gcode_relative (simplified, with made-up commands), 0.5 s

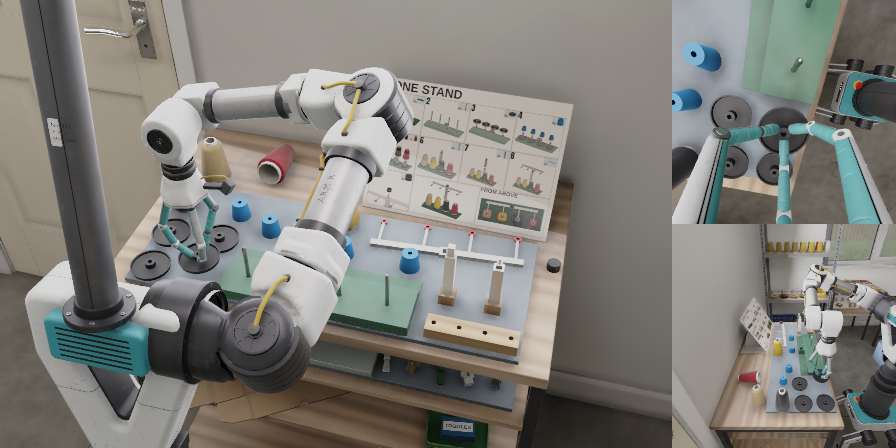R 445 84 76, 1 0 -100, -94 34 0, 15, tips 0 -14 199, 12 7 199, -12 7 199. Base. Camera -488 -485 1103, 70 22 -68, 26 -96 -4

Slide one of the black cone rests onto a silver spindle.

G91 G1 X1.5 Y-69.4 Z72.7 A0.0 B0.0 C0.0 S0.4
